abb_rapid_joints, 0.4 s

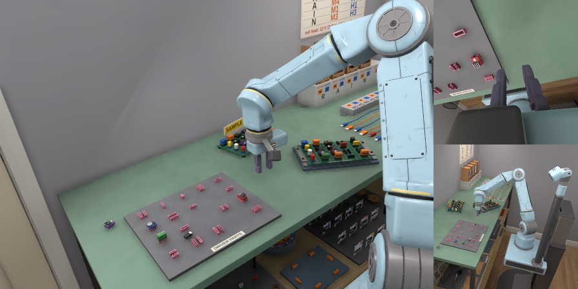R joints 52 30 64 116 -52 65 17, 480 -35 87, 0 -1 -100, -10 -100 1, 24. Torso joints 436. Base. Camera -110 469 577, 75 -47 -47, -57 -82 -8
MoveAbsJ [52.0,30.3,63.6,115.6,-51.8,64.6,17.3], vmax, fine, tool0;
g_MoveTo 23.8;
Set_torso [436.5];
Set_base [0.0,0.0,0.0];

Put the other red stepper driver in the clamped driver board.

MoveAbsJ [41.7,32.2,62.7,116.5,-53.5,62.5,24.2], vmax, fine, tool0;
Set_base [0.0,-0.1,0.0];
